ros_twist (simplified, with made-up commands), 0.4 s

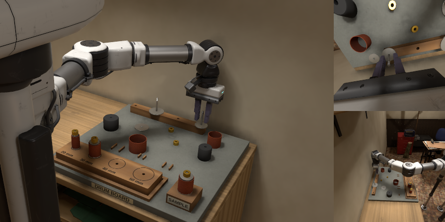R 867 -124 879, 0 0 -100, 1 100 0, 23. Base. Camera -163 -486 1455, 80 38 -46, 46 -89 7

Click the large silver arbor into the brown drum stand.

twist: {linear: {x: 0.000, y: 0.001, z: -0.001}, angular: {x: 0.00, y: 0.00, z: 0.00}}
gripper: {position: 0.000}
cmd_vel: {linear: {x: 0.000, y: 0.000}, angular: {z: 0.000}}
